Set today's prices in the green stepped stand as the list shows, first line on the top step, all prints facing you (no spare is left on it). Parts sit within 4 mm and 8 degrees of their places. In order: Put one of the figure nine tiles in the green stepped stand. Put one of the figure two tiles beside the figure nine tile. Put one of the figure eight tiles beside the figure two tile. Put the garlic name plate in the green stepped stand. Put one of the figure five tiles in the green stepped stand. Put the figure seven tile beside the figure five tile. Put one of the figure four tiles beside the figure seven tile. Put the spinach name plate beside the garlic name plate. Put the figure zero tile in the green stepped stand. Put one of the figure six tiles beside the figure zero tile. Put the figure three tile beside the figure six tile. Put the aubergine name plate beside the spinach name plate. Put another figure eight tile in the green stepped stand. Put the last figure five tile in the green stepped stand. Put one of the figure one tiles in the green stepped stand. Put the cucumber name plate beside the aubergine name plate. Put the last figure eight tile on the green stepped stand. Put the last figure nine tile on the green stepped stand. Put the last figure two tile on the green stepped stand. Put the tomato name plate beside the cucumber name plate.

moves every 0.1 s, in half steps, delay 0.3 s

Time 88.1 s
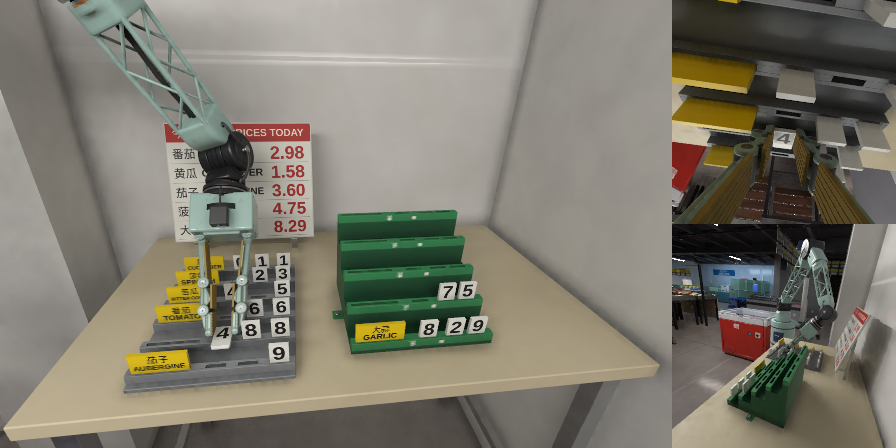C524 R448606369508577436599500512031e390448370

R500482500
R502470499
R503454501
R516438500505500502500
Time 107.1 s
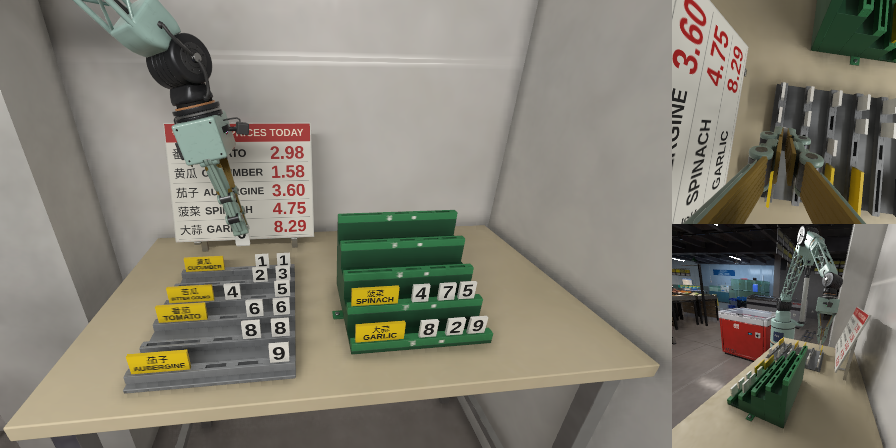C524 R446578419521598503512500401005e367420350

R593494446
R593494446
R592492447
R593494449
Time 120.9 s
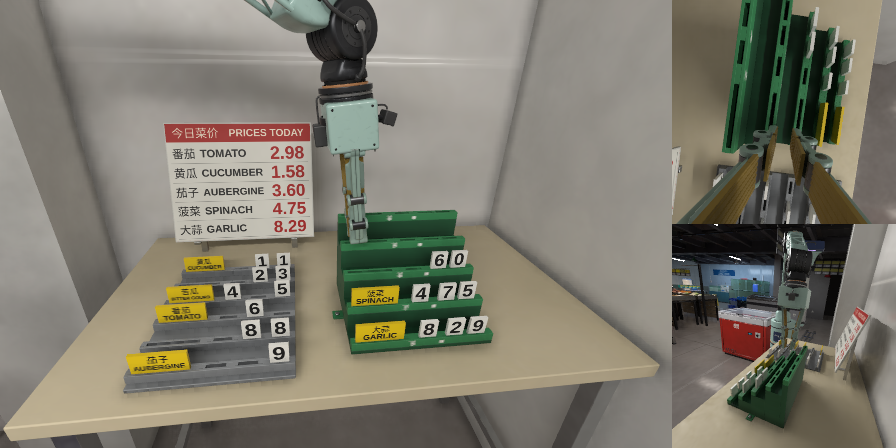C524 R506571396511599501512500401022e406441340

R405536543
R412544544
R428562540498500505500
R446578530
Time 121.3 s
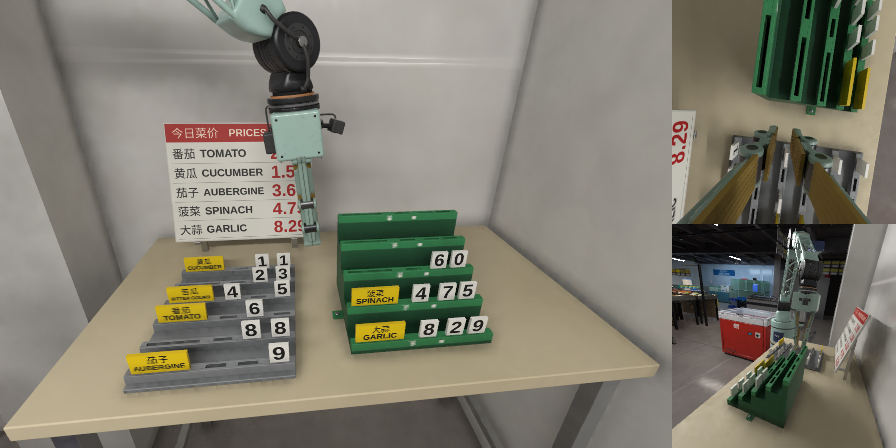C524 R484576403510600501512500401022e393432343

R470584516
R487570505502500503500
R498554501
R500534500
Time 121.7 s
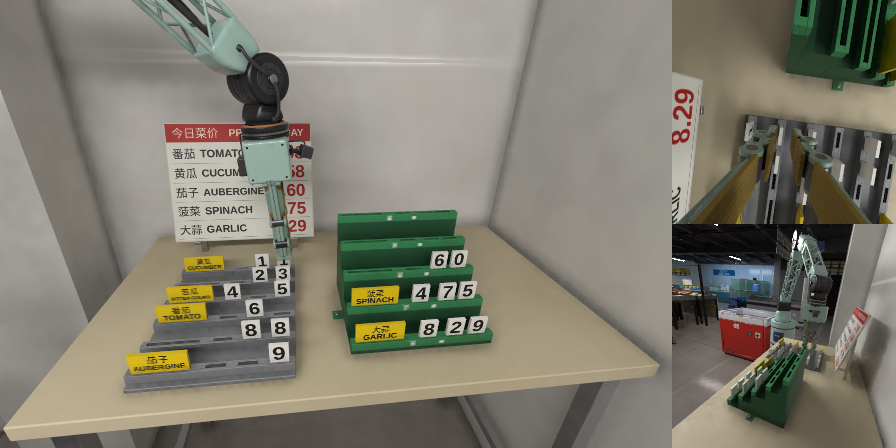C524 R469591411508600500512499401022e390434350

R499516498
hold
hold
hold
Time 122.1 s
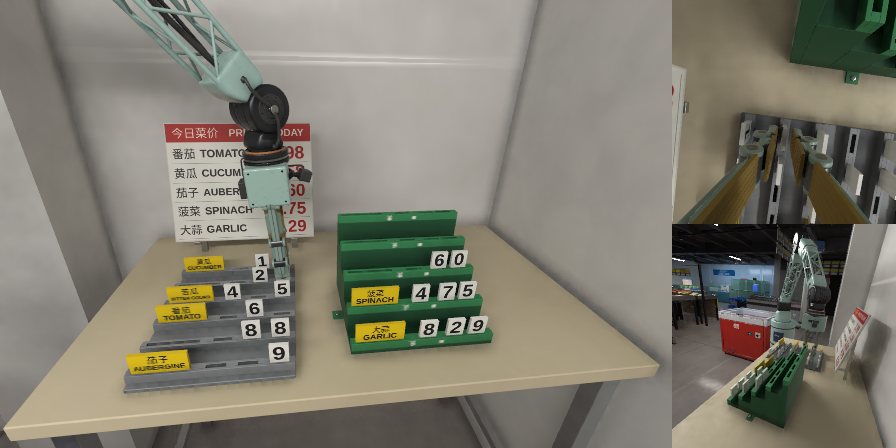C524 R468601411507600500512499401022e394439354

R501500502500500500478
hold
hold
hold
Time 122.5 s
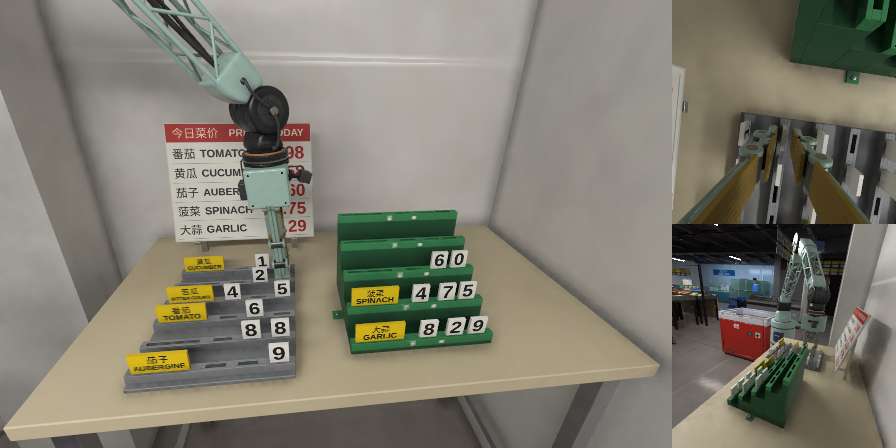C524 R468601411507600501512500401022e394439354

R500498500
R500482500
R500460500
R501430497
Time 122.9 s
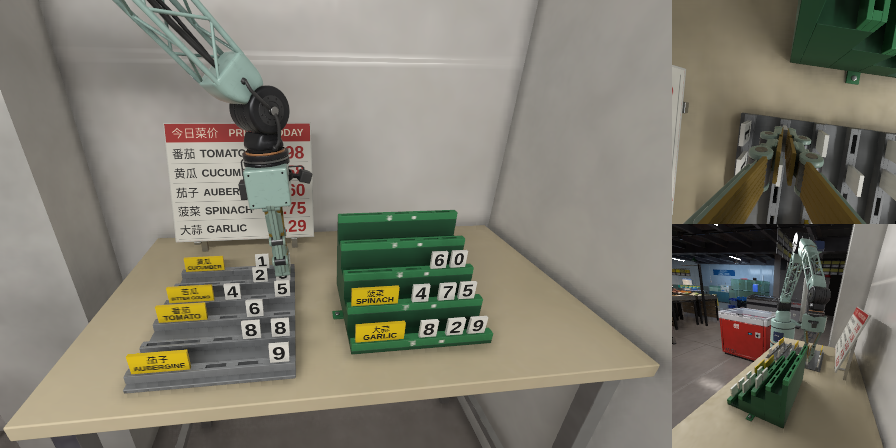C524 R469601411507600501512500401005e394439354

R506412494
R522408478
R542420461
R564446446
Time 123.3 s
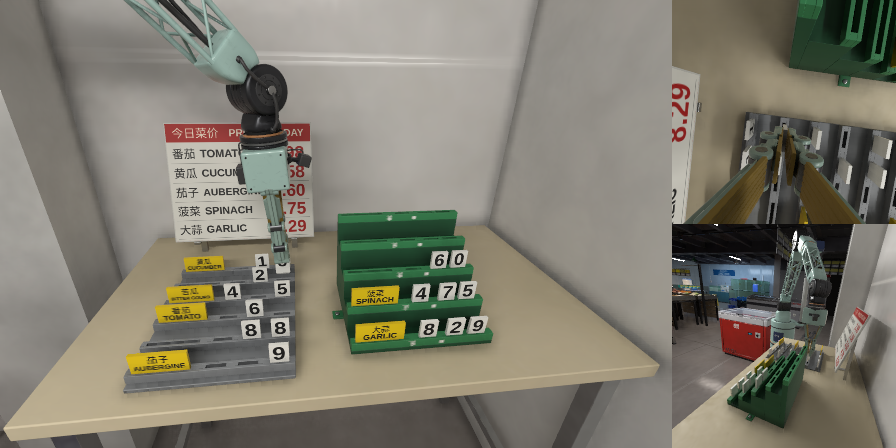C524 R469590411508600501512500401005e391435351

R581470439
R596486447
R604488461
R607490475
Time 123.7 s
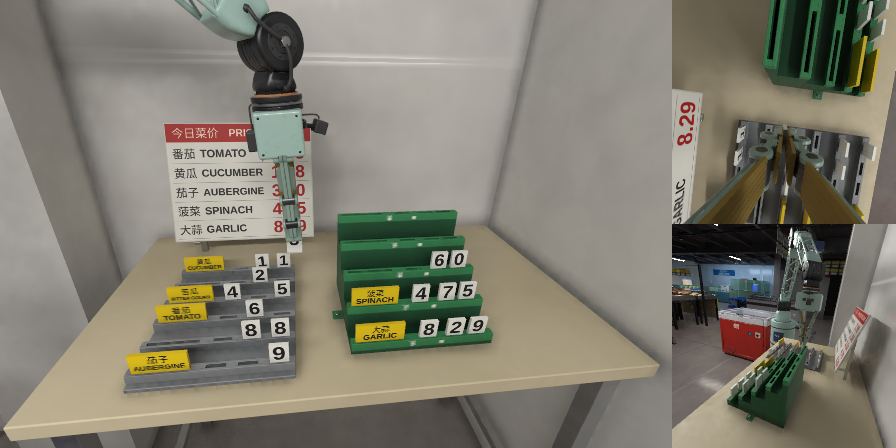C524 R479574402507600501512500401005e390430343

R610490485
R612490491
R612492495
R613492497
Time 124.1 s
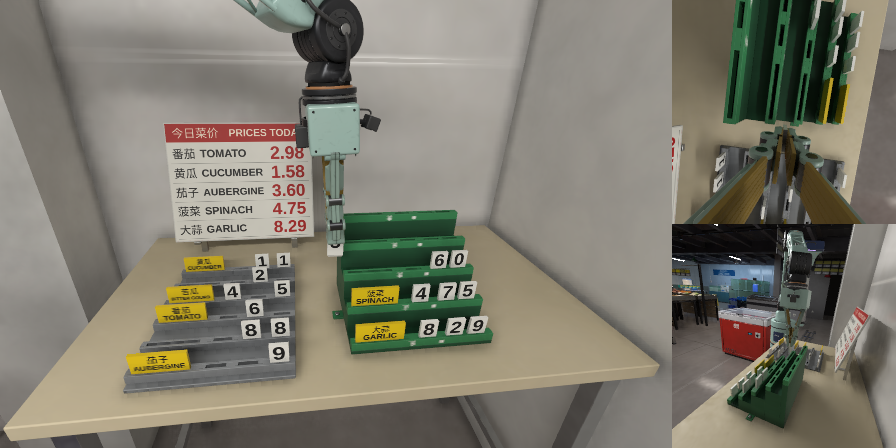C524 R502571394505600501512500401005e402438339

R608498497
R590512498
R570528498
R541534500
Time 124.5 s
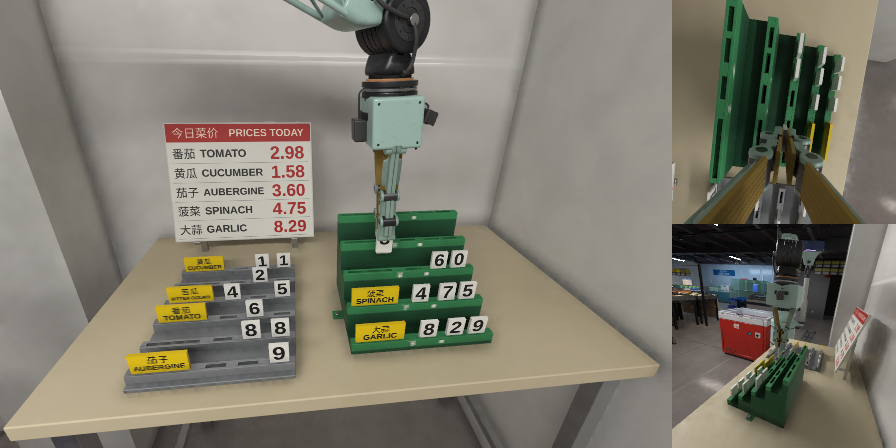C524 R526568393505600500512500401005e418453340

R516532500
R503518501
hold
hold
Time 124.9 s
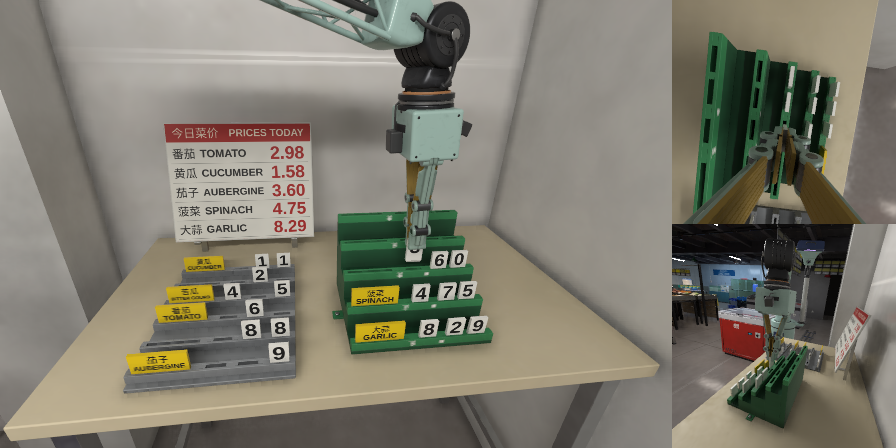C524 R538574392505600500512500401005e429468341

hold
hold
R501504502
R501508502
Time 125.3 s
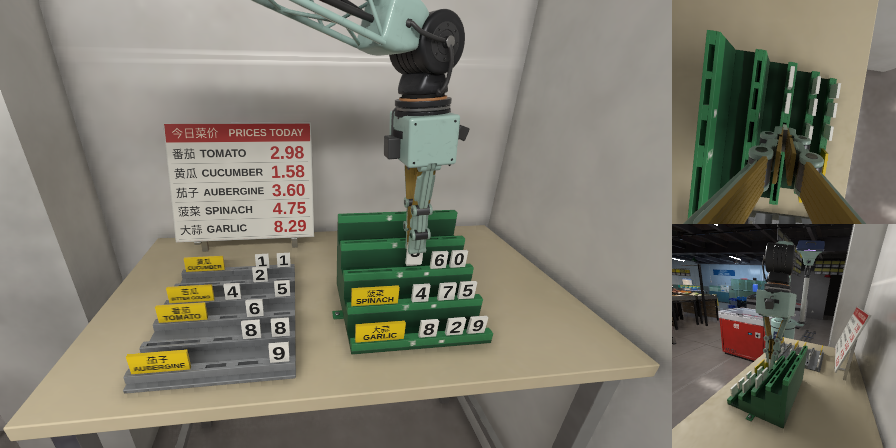C524 R538575392507600501512500401005e428467341

R501512502
R500512500
R500512500
R500510500
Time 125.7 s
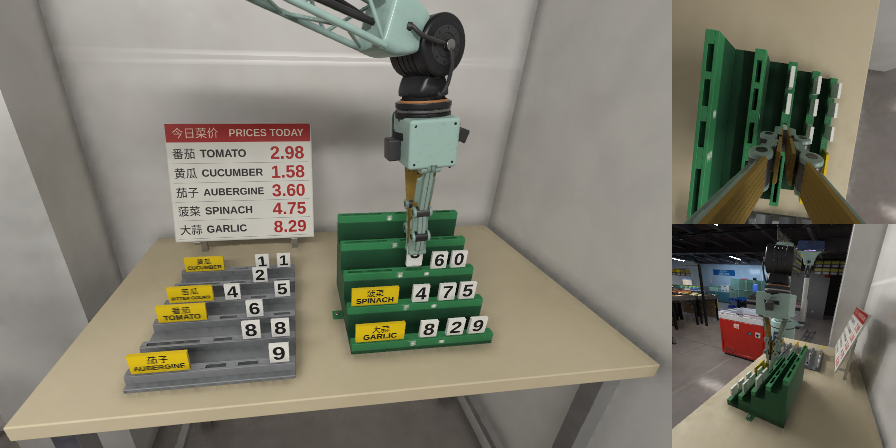C524 R538576393507600500512500401005e429468342

R500510500
R500512500
R500512500
R500512500
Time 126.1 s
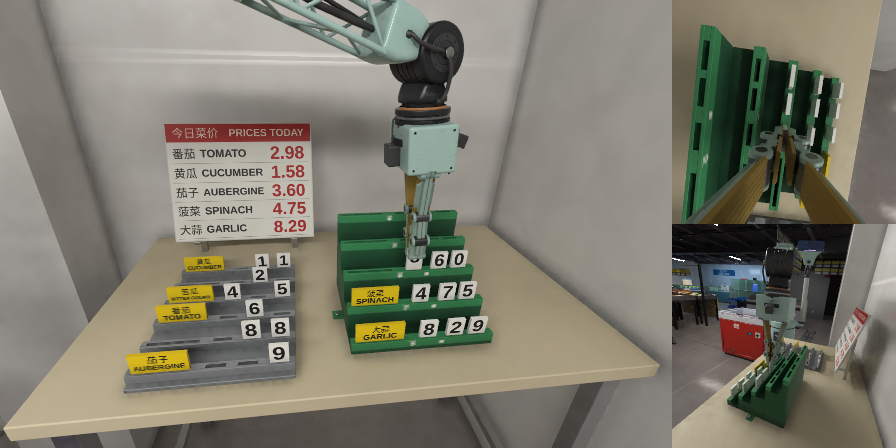C524 R538579393507600500512500401005e429468342

R500508500
R500504500500498500516
R500502500
R500502500500500500500
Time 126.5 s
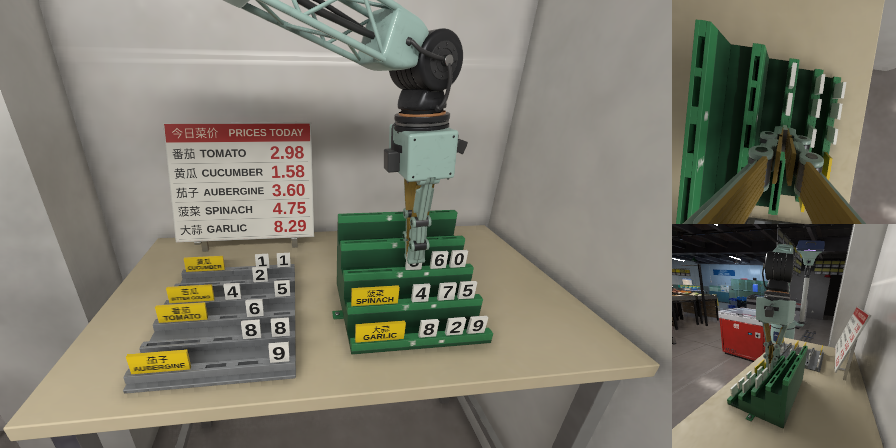C524 R538581393507600500512500401005e429469342

hold
hold
hold
hold
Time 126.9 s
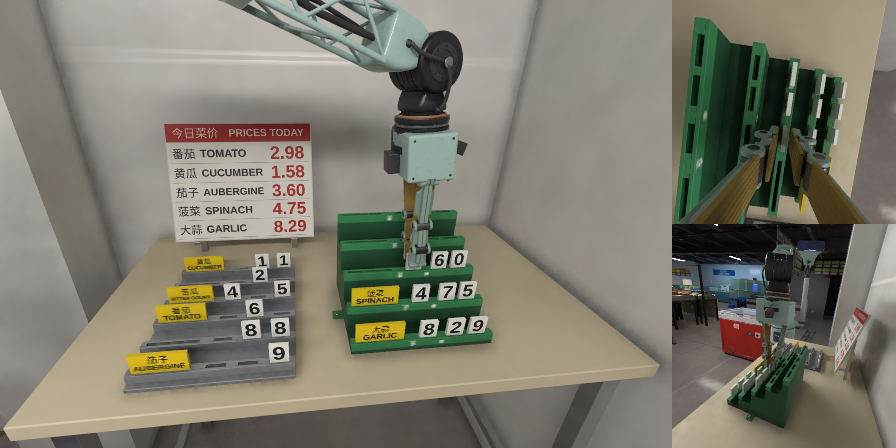C524 R538581393507600500512500401022e429469342

hold
R499480498
R494458497
R467444486
R441450476
R417472466499500503500
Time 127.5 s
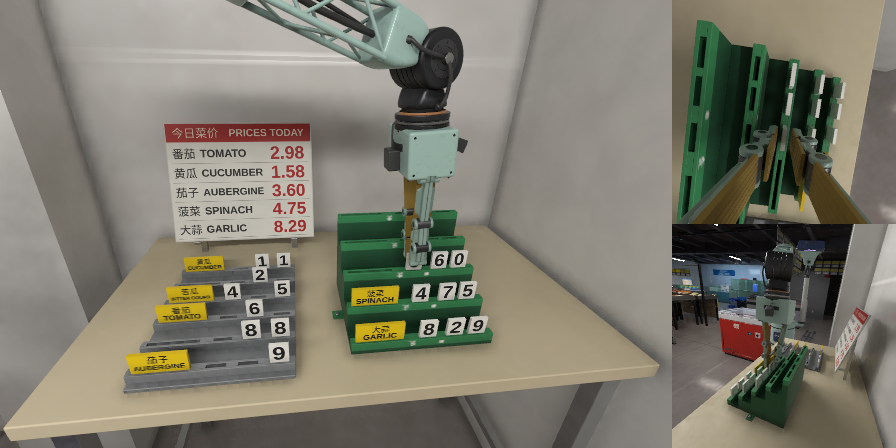C524 R538579393507600500512500401022e429469342

R404500459
R399518458
R399516458498500505500
R399518458
